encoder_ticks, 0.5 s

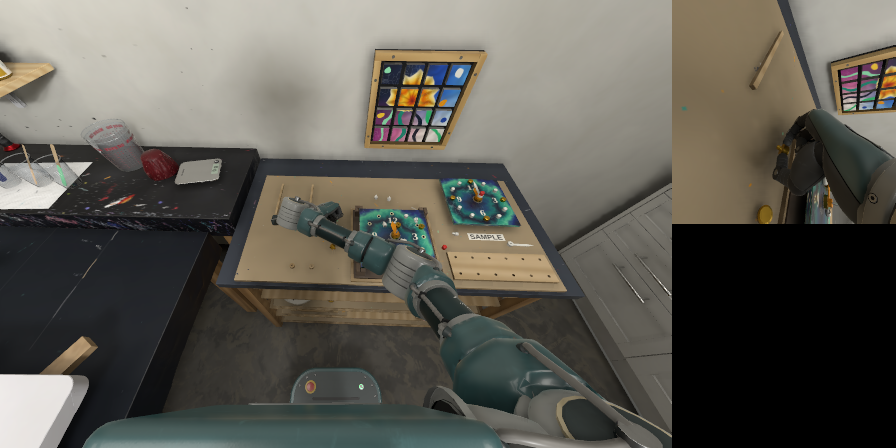R joints 47 2 -69 69 -2 -103 58, 572 0 822, -13 -51 -85, 97 -24 0, 5, tips 18 32 106, 18 60 108, 6 45 63, -10 43 56, -22 42 50. Torso joints 742. Base. Head 0 54. Camera 127 -1 1454, 59 0 -81, 0 -100 0
2587,2067,1261,2833,2030,881,2702,5,18,32,106,18,60,108,6,45,63,-10,43,56,-22,42,50,742,0,0,2048,2047,2661

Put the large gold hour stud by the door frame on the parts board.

2582,2064,1259,2820,2027,894,2707,0,17,36,105,19,52,104,6,45,63,-10,43,56,-22,42,50,742,0,0,2048,2048,2662
